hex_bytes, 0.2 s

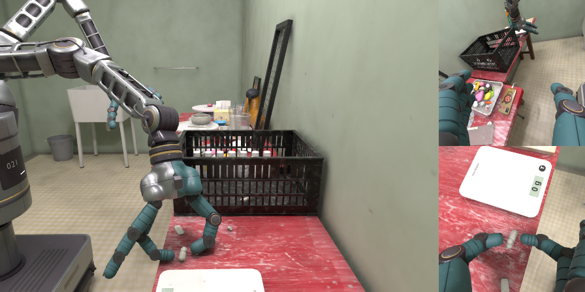R -88 467 595, 19 88 -44, -94 3 -34, 39, tips 0 -35 208, 37 164 207, 0 32 209, -37 164 207. L -378 248 1314, 53 47 -71, -84 38 -38, 202, tips 0 120 232, 37 -117 234, 0 -117 234, -37 -117 234. Camera 1192, 0 30 95, 100 0 0

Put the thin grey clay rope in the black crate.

7FF7FA803800800800CD3800800800800800800800800800800800800800800800800800800000800800800800800800800800800800800800
